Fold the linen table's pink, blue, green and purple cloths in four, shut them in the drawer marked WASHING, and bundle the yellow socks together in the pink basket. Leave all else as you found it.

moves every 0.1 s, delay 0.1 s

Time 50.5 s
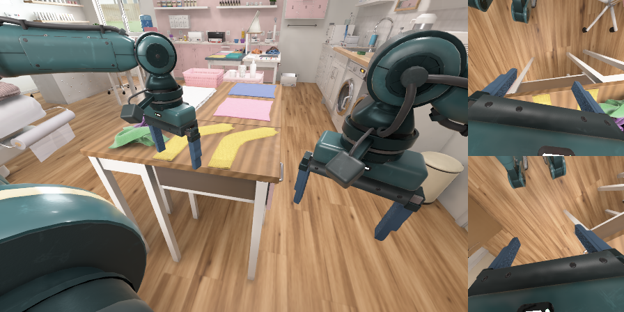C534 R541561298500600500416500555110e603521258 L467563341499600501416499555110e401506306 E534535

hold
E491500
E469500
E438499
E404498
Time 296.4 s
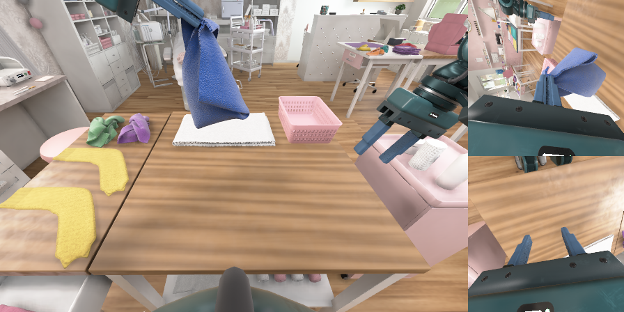C539 R573562328466594500406466499060e630534267 L487505345578556527442581500003e395516291 E500540

hold
hold
hold
hold
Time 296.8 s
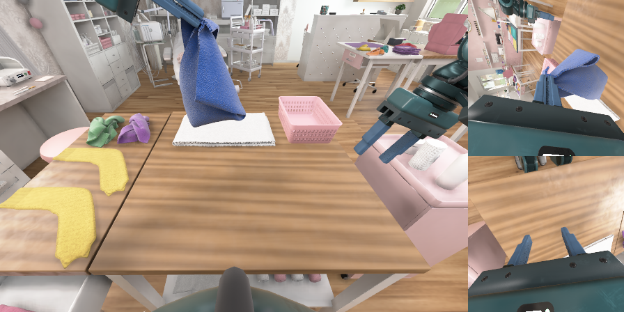C539 R573562328466594500406466499060e630534267 L487505345578556527442581500003e395516290 E500540

hold
hold
hold
hold
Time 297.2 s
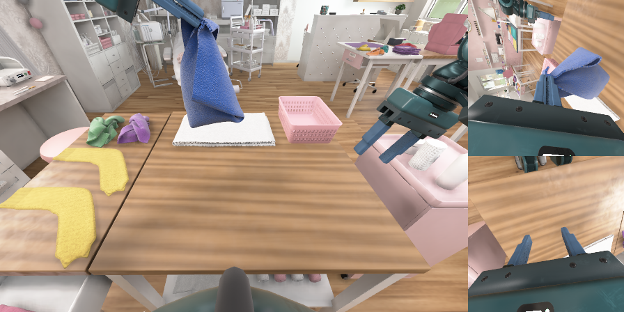C539 R573562328466594500406466499060e630534267 L487505345578556527442581500003e395516290 E500540

hold
hold
hold
hold
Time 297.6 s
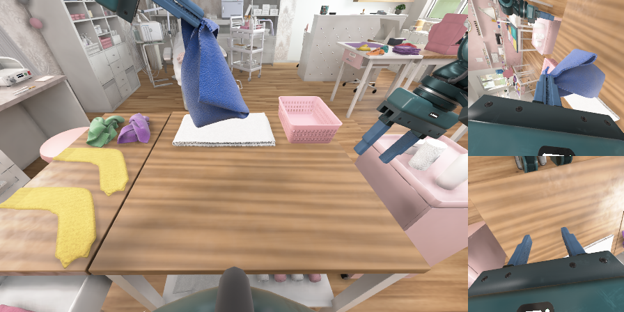C539 R573562328466594500406466500060e630534267 L487505345578556527442581500003e395516290 E500540

hold
hold
hold
hold
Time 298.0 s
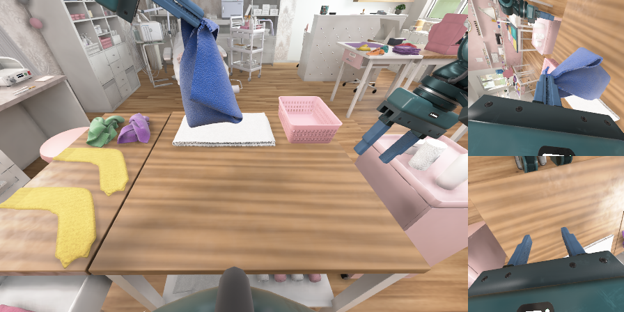C539 R573562328466594500406466500060e630534267 L487505345578556527442581500003e395516290 E500540

hold
hold
hold
hold
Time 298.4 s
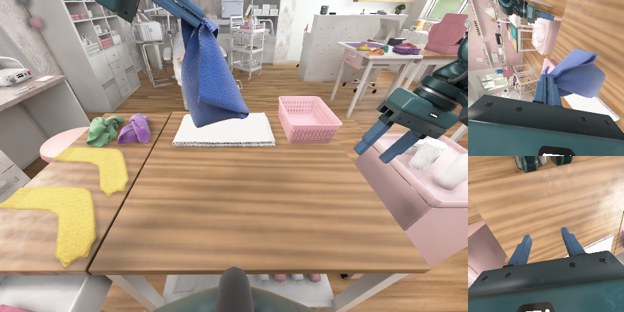C539 R573562328466594500406466500060e630534267 L487505345578556527442581500003e395516290 E500540

hold
hold
hold
hold
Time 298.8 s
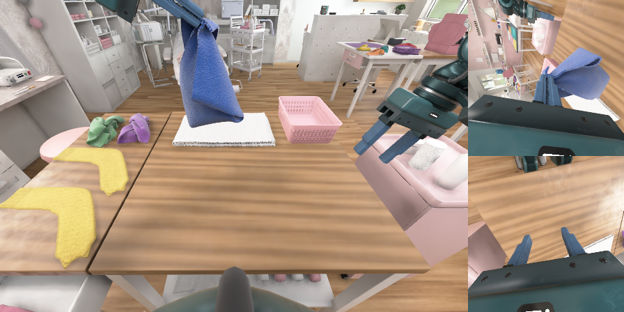C539 R573562328466594500406466500060e630534267 L487505345578556527442581500003e395516290 E500540

hold
hold
hold
hold
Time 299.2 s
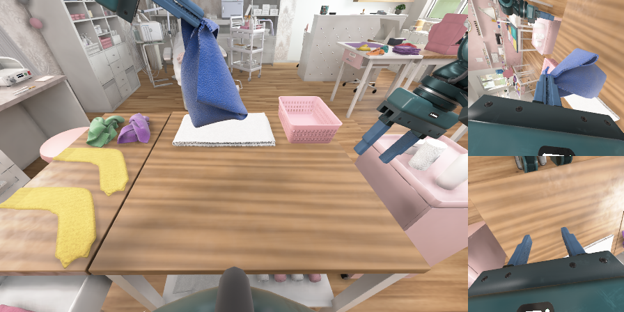C539 R573562328466594500406466500060e630534267 L487505345578556527442581500003e395516290 E500540

hold
hold
hold
hold
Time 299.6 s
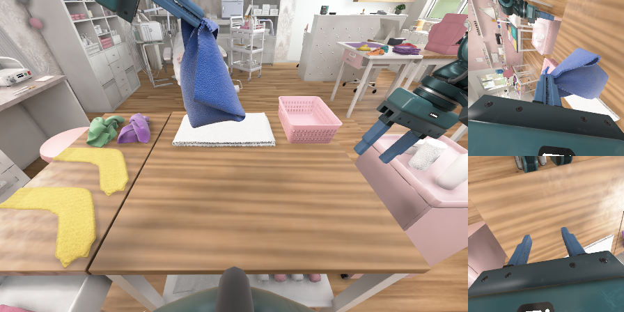C539 R573562328466594500406466500060e630534267 L487505345578556527442581500003e395516290 E500540

hold
hold
hold
hold
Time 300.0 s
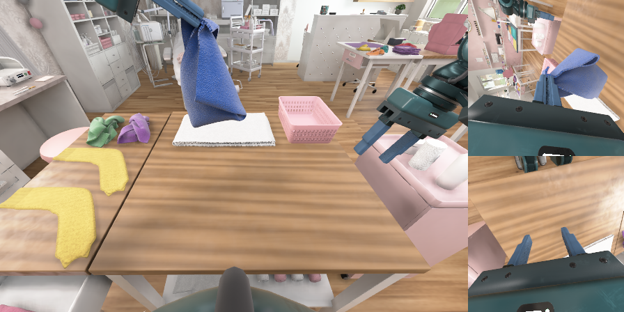C539 R573562328466594500406466499060e630534267 L487505345578556527442581500003e395516290 E500540

hold
hold
hold
hold
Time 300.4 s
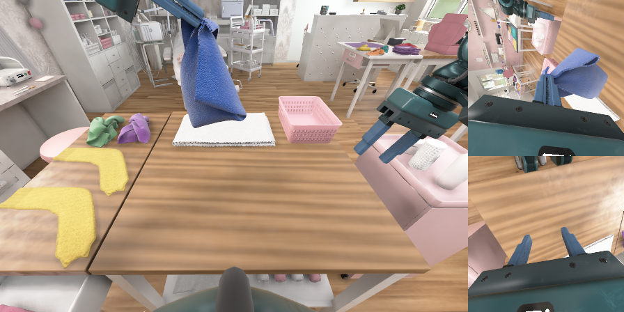C539 R573562328466594500406466500060e630534267 L487505345578556527442581500003e395516290 E500540

hold
R495498502500501503500 L500500499501503500500
R490496504501501507500 L500499498501508500500
R484494505502501511500 L500500497501512500500
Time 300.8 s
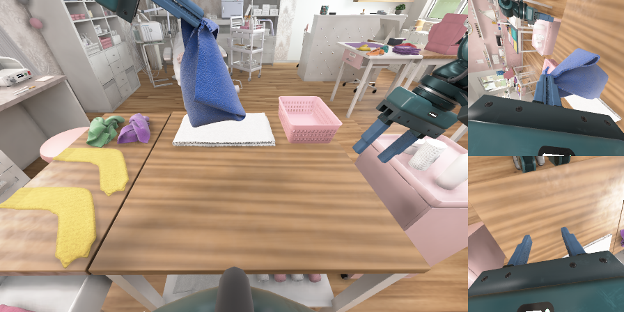C539 R571561329461592501408461500060e630534267 L486505344580556523442581504003e396517291 E500540

R481493506502502513500 L500500497501515501500
R479492506502502514500 L500500496501516501500
R480491506502502515500 L501500496501516501500
R480491506503502515500 L501500496501516501500
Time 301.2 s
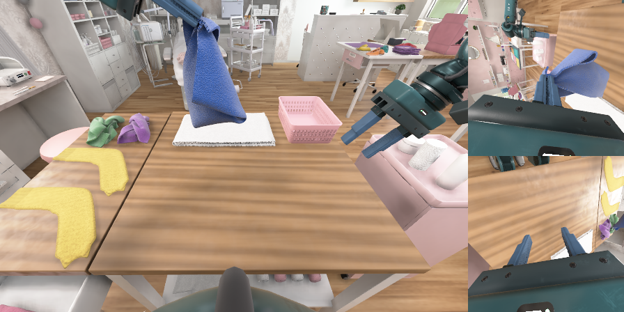C539 R562558331444582505417444501060e630535267 L487505343582557505443580517003e401518296 E500540

R480491507503502515500 L501500496501516501500
R479492507502502515500 L500500496501516502500
R479492507502503515500 L500501496501516502500
R479492506503503514500 L500500496501516501500
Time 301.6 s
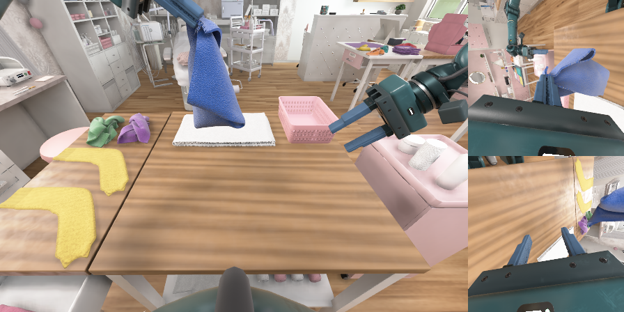C539 R553554334427568509432427502060e630538266 L487505341579559486447579531003e408518300 E500540

R480491506503502514500e501502499 L500500496501516501500
R479491506502502515500 L500500496501516501500
R479492506502502515500 L501501497501516501500
R479493506503502515500 L501501497501516501500
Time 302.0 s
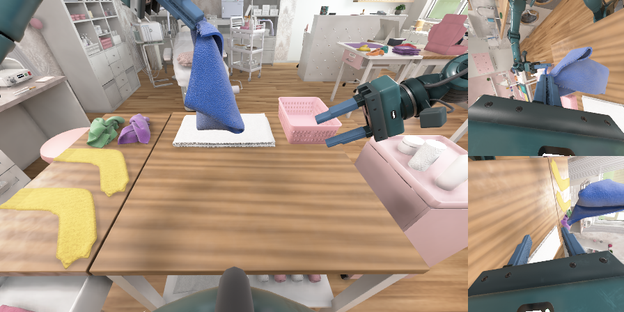C539 R544551336415551513449414501060e630540266 L487506339573561468455578544003e417517304 E500540

R481492507503502514500 L501500496501516501500
R485493505502502511500 L501500496501513501500
R489495503501501508500 L500500498500509501500
R494498501 L500500499500504501500
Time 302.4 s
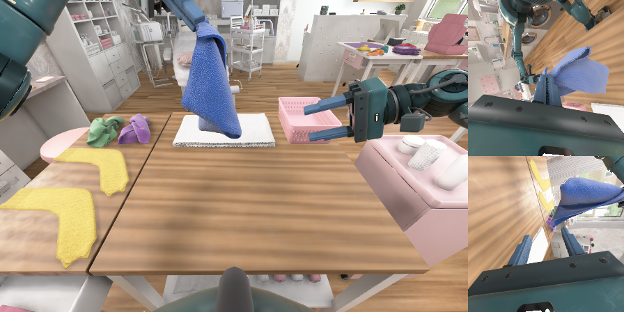C539 R537548338408535517464407500060e629543267 L487506338565562456463577552003e426514306 E500540

hold
hold
hold
hold
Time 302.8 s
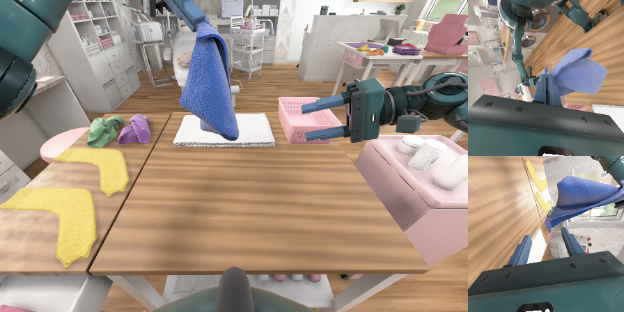C539 R537548338408534517465406500060e629543268 L487506338564562455463576552003e426514306 E500540

hold
hold
hold
hold
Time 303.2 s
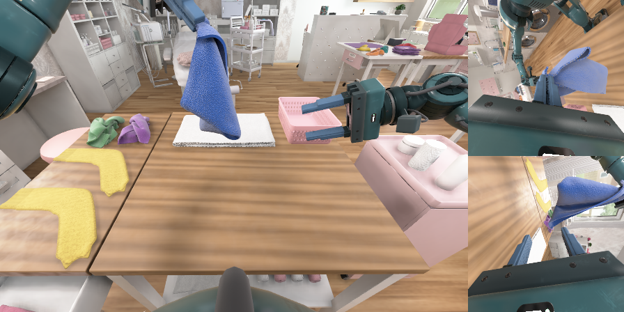C539 R537548338408534517465406500060e629543268 L487506338564562455463576552003e426514306 E500540

hold
hold
hold
hold
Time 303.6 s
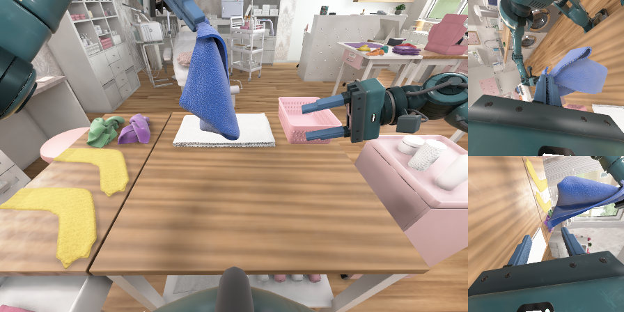C539 R537548338408535517465406500060e629543268 L487506338564562455463576552003e426514306 E500540

hold
hold
hold
hold
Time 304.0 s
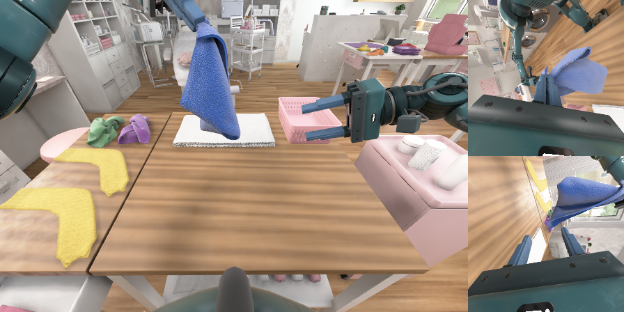C539 R537548338408535517465406500060e629543268 L487506338564562455463576552003e426514306 E500540

hold
hold
hold
hold
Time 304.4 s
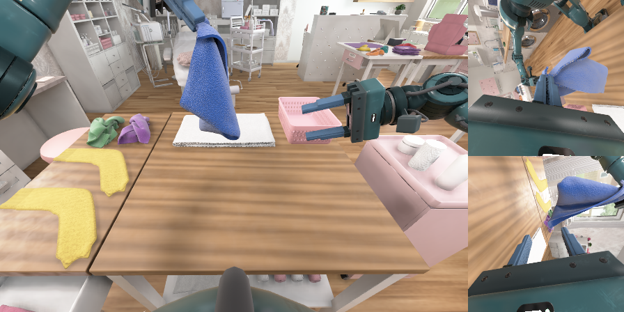C539 R537548338408535517465406500060e629543268 L487506338564562455463576552003e426514306 E500540

hold
hold
hold
hold
hold
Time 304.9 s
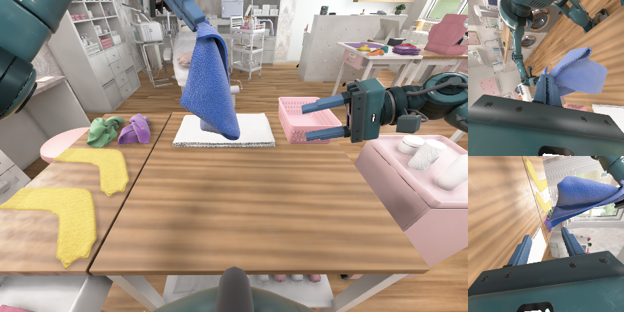C539 R537548338408535517465406500060e629543268 L487506338564562455463576552003e426514306 E500540

hold
hold
hold
hold
hold
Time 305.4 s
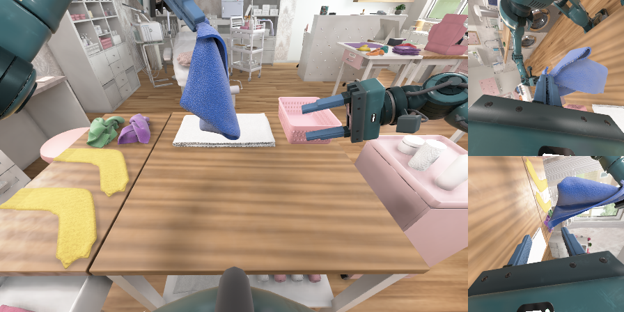C539 R537548338408535517465406500060e629543268 L487506338564562455463576552003e426514306 E500540

hold
hold
R500501500497501501500 L499501500504502499500
R500503500494502501500 L498501500507504499500
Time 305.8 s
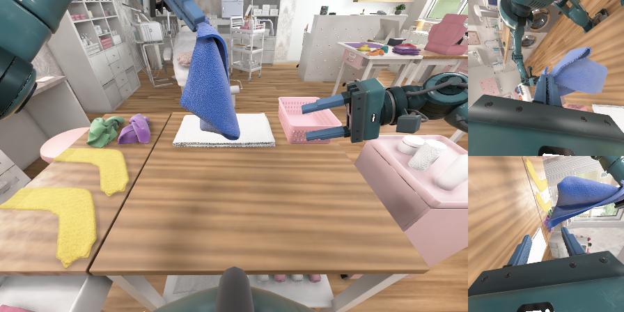C539 R537549338408534516465406502060e629543268 L487506338564563456463576554003e426514306 E500540

R500505500490503502500 L498502500511505498500e496496497
R500506500488503502500e500498501 L499502500513506498500
R501507500487503502500 L498503500514507497500
R501507500487503502500 L497503500515507497500
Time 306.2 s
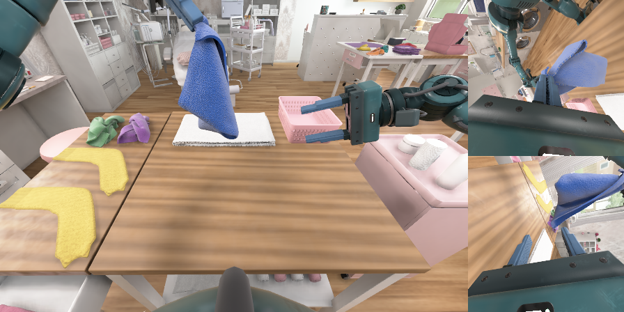C539 R537550338407535515468407518060e629542268 L486506338562569462471565570003e424513305 E500540

R501509500486503501500 L497504500515507497500
R501507500486504501500 L497503500515507498500
R501506500486504502500 L497503500515507498500
R500507500486503502500 L498502499515507497500
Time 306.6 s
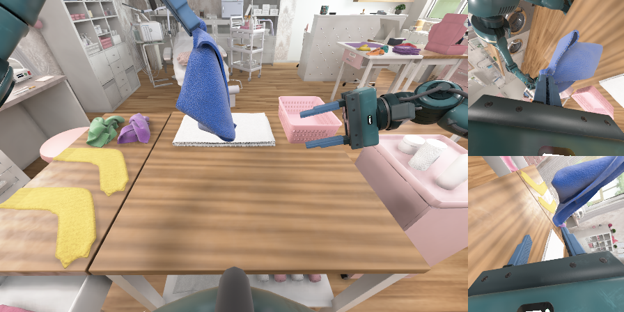C539 R538553338407536512471413539060e629542268 L485508338560574471481549585003e420514304 E500540

R500508500487503502500 L498502500514507497500
R500507500487504502500 L498503500514507498500
R501507499486504502500 L497503500514508498500
R501507499486503501500 L497503500515507498500
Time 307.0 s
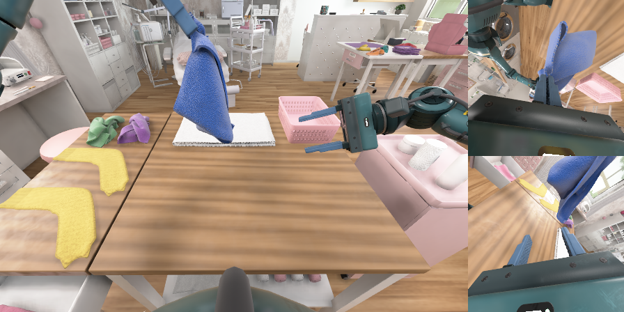C539 R538556338407536510476422558060e629543269 L484509338560577480493530595003e416515303 E500540

R501507500487503501500 L498503500515507497500e488503496
R501506500487503502500 L498503500514507497500
R501507500487504502500 L497503500514507497500
R501507500486504502500 L497503500515507498500
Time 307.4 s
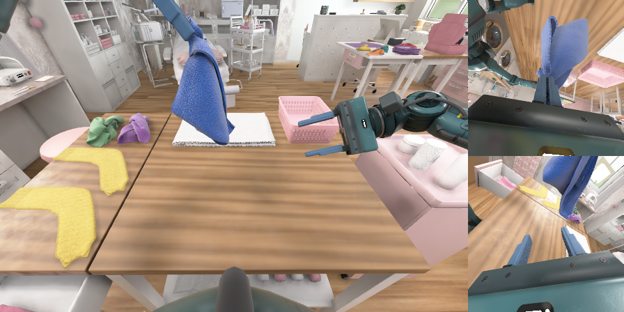C539 R538559338407535507481434573060e628543270 L483510338561578490504509599003e412517302 E500540

R500507500486503502500e499496503 L497503499515507498500
R501507500487503502500e499498502 L498503500515507497500
R501507500487504501500e500500500 L498503500514507497500
R501508500486504501500 L497502500514508498500
